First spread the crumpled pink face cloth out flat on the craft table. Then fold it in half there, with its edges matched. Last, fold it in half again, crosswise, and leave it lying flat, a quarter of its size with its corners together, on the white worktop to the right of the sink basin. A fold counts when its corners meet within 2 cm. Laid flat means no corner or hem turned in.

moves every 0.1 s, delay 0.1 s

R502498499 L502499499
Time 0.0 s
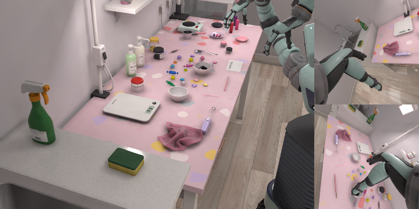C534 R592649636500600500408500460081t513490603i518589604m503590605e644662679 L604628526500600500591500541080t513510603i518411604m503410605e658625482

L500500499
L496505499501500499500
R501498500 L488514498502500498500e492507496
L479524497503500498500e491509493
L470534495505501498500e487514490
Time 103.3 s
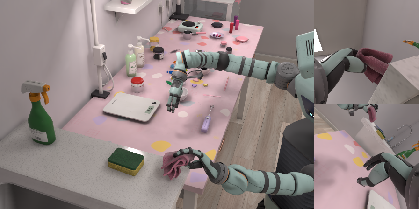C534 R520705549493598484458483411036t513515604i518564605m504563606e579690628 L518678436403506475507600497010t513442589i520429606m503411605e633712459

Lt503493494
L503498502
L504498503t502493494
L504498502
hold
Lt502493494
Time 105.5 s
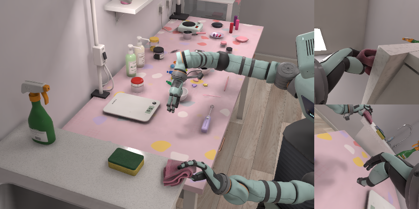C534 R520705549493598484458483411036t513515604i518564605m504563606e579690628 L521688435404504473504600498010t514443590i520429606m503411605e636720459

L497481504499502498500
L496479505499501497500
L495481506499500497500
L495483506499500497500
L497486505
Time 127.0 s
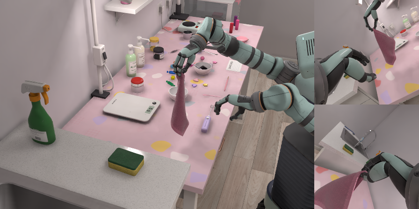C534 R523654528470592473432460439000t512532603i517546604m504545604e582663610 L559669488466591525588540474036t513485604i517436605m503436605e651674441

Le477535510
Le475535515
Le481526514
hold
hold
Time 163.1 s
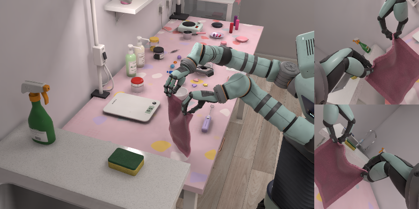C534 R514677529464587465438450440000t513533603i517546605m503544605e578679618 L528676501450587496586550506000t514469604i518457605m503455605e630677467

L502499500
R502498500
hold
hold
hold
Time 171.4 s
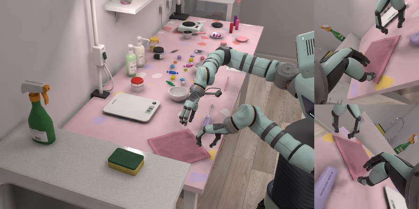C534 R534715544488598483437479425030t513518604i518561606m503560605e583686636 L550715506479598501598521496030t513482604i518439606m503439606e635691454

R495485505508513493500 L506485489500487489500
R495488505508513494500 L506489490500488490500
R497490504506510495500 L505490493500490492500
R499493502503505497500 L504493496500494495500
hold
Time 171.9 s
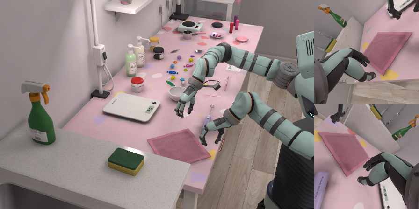C534 R531710546496600496423494437030t513518604i518561606m503560605e581681631 L552710502494600499599506515030t513482604i518439606m503439606e634683457

hold
hold
R506507491497500498500t500499500i500501500m500501500 L499507505504500502500t500501501m500499500
R510516482493500496500 L497516511508501503500
R510520482493500496500 L497521511508501502500t500501500
R508520486495500497500 L498520509506500502500
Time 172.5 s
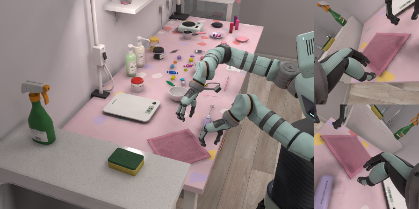C534 R534715541501600490422494437031t513518604i518562606m503561605e580684629 L551715505493600506599506515032t512483605i518439606m503438606e633688457

R506518491496500498500 L500518506504500502500
R504516495497500499500 L501517503503501501500
R503514498 L501514501
R502510499 L501510500
R501505500 L501505500
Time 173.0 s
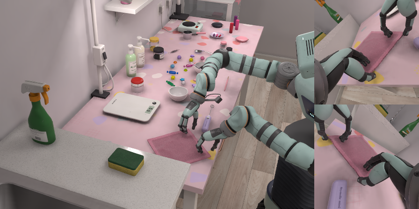C534 R536725538503599485422493438032t513517604i518562606m503561605e579688629 L550724507491599512599507515032t512483604i518439606m503438606e633694456

hold
hold
hold
R501500500t500504501i500494500m500496501 L501500500t500495500i500507500m500505500
R501501500t500504500m500496500
Rt500505500i500494500m500495500 Lt500495500i500507499m500505500
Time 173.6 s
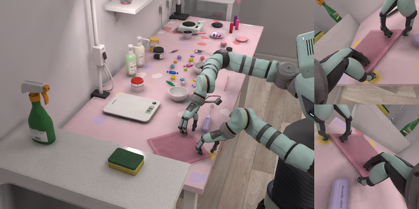C534 R536726538503599485422493438028t513518605i518559606m503560605e579689629 L550726507491599512599507515027t513481604i518442606m504440605e633695456

Rt500506500i500494500m500495500 Lt500496500i500507499m500505500
Ri500494500m500495500 Lt500496500i500506500m500505500
Rt500505500i500493500m500495501 Lt500496500i500505500m500505500
Rt500506499i500493499m500495500 Lt500496500i500505500m500505500
Rt500506499i500493499m500495500 Lt500496500i500506500m500504500
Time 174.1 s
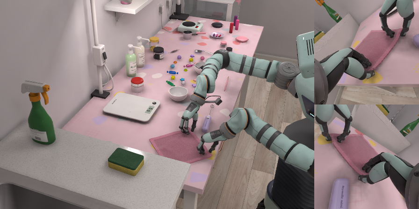C534 R536726538503599485422493438014t513525605i518551606m503553605e579689629 L550726507491599512599507515013t513475604i518451606m504448605e633695456

Rt500505500i500493500m500495501 Lt500495500i500506500m500504500
Ri500494500m500496501 Lt500495500i500507499m500504500
Rt500504500i500493498m500496500 Lt500495500i500507498m500504500
Rt500506500i500493498m500501500 Lt500494500m500504500
Lt500493499m500505500
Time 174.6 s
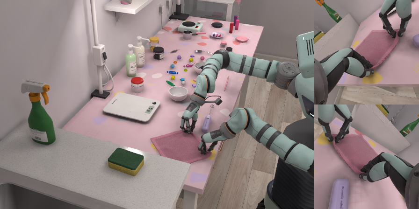C534 R536726538503599484422492438003t513529605i518544606m504547605e579689629 L550726507491599512599507515004t513471605i519457606m504452605e633695456

Rt500505498i499496499m500499500 Lt500495499i499502499m499500500
Rt500512495i498491496m500495499 Lt500489496i498507497m500503498
Rt501518493i498487495m500493498 Lt501483494i498512496m500505498
Rt502520492i498487494m500493498 Lt502480492i498514494m500506497
Lm500506498
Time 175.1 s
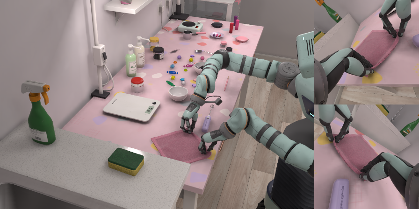C534 R536726538503599484422493438002t513529605i518542605m504545604e579689629 L550726507491599512599507515002t513469605i518457606m504453605e633695456

Rm500495498
Ri494489495
R500499500t500520493 L501497499
R498487499 L498486498
R495474497 L494474497
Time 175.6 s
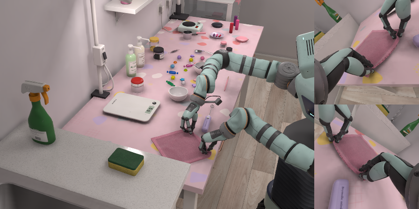C534 R535724537503599485422493438000t514530605i523541605m503544605e579688628 L549724507491599512599507515000t514469605i520458605m503457604e633694457

R490466494 L490466496
R485465492t500520492m501495498 L485465494
R480470490500500500500 L480471491
R476478488 L476479489
R477486489 L476486489
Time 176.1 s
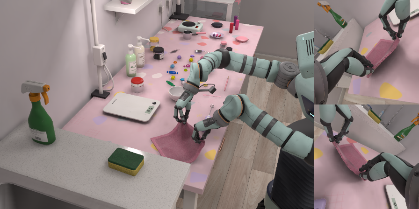C534 R525709533504599485422494438000t515530605i523542605m504544605e577683617 L539708503492599512599506515000t514469605i520458606m503457604e629686465

R481491491 L481490491
R489494495 L490495495
R498497498
hold
hold
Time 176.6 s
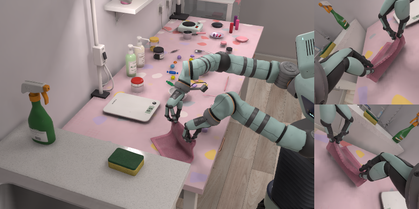C534 R519706530504599485422493438000t515530605i523542605m504544605e576683611 L533706501491599512599507515000t514469605i520458606m503457604e627684471

hold
hold
hold
R502499500 L503499500
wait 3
R490507495 L491507493500500507500
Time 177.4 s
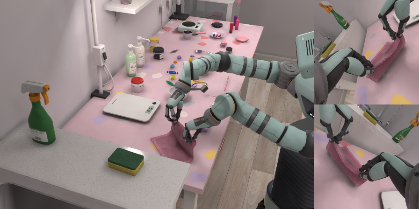C534 R519707530504599485422493438000t515530605i523542605m504544605e576683612 L533706501491599512599507515000t514469605i520458606m503457604e627684470

R480517490 L481517488500500514500
R479524488e497512473 L481525487500500511500
R484526491 L485527490500500506500
R489523494 L489524493
R493519496 L493519496
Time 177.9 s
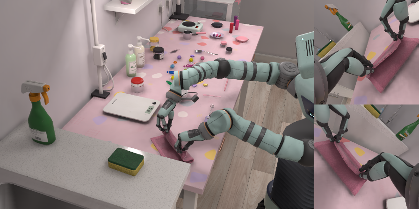C534 R510718525504599485422494438000t515530605i523542605m504544605e575689601 L524718495476596512596522515000t514469605i520458606m503457604e626694470

R497510498 L497510497
L501502499
R502499500
hold
hold
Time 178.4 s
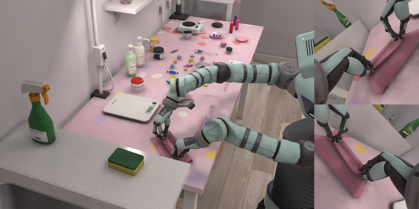C534 R508723525504599485422493438000t515530605i523542605m504544605e574691600 L522722494476596512596522515000t514469605i520458606m503457604e626695471

hold
L498499499
L495500497
L497500498
hold
hold
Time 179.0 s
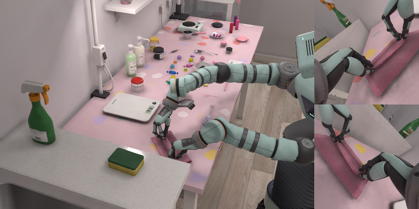C534 R508723525504599485422493438000t515530605i523542605m504544605e574691600 L519723493476596512596522515000t514469605i520458606m503457604e625695474

hold
hold
hold
L504498500
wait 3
Rt500518493i494490496m500496498 Lt500483493i496510495m500500499
Rt499507497i495498499m499503500 Lt499494497i497501499m500494501
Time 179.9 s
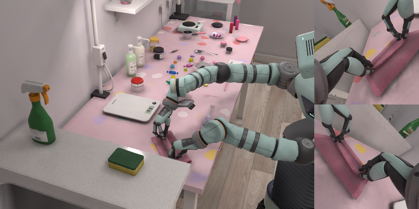C534 R508723525504599485422493438000t514530605i523542605m504544605e574691600 L520723493476596512596522515000t514469605i520458606m503457604e625695474

Rt499495499i496510500m499511500 Lt499506499i499489500m500488501
Rt500491499i497516500m500512500 Lt500510500i500487500m500487501
Rt501489500i498517500m500511501 Lt500512500i500485499
Rt500493500i499510499m500506500 Lt500507500i500492499
Rm500502500 Li500497500
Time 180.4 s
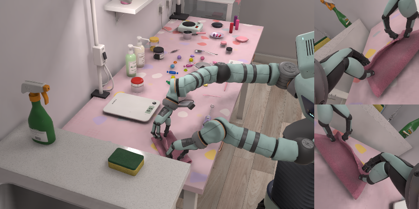C534 R508723525504599485422493438020t513523604i518555606m504556605e574691600 L520723493476596512596522515021t513477604i518445605m503443605e625695474

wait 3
Rt500501500i500501500
Rt500507499i500497500m500498500
Rt501513497i500493499m500496499 Lt500499500
Rt501515496i500491498m500495498
Rt500495501i500502500m500502500
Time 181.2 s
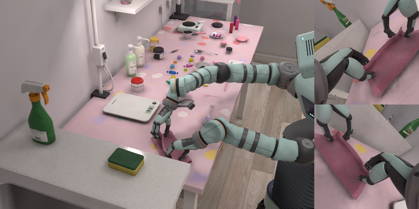C534 R508723525504599485422493438014t513529603i518554604m504555604e574691600 L520723493476596512596522515025t513480604i518442605m503442605e625695474

R503497500i500505501
hold
Ri500502501
R502498500
hold
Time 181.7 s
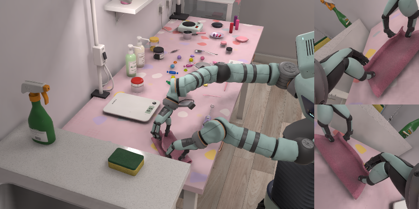C534 R508723525504599485422493438024t513521604i518558605m503558605e574691600 L520723493476596512596522515025t513479604i518442605m503442605e625695474

Rt500499500
R500496499t500496500i500504500m500504500 L501496499500500501500t500505500i500496500m500496500
R493490497t500494500i500506500m500506500 L495490497500500504500t500506500i500495500m500495500
R493483498500499501500i500505500 L495483496500501505500
R505474506500495502500 L509474497498505502500
R518470517500491504500 L525470498496510500500e509491473
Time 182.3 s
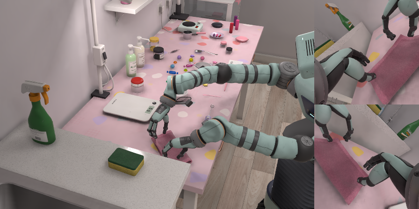C534 R506718524503599485423493436035t513516604i518563605m503564605e575689596 L517718492472595512596526513035t513484604i518437605m503437605e624694476

R528475526500486507500 L538475497494515498500e515494462
R532483531501483507500 L545482497493518496500
R530487530501484506500 L543487497493517495500
R527488526500486506500 L537489496494516496500
R523490521500488505500e507499526 L531490497495513496500
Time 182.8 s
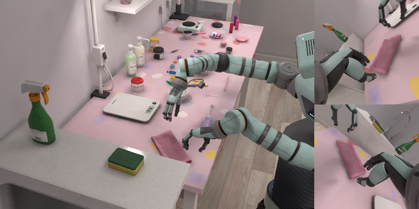C534 R521707540493599485446484417036t513515604i518564605m503564605e577688623 L539707490480598506596521480036t513485604i518437605m503437605e635690453

R518492516500491503500e506498518 L524492498497510497500
R510495508500495501500 L513495499499506498500
R503498502
hold
hold
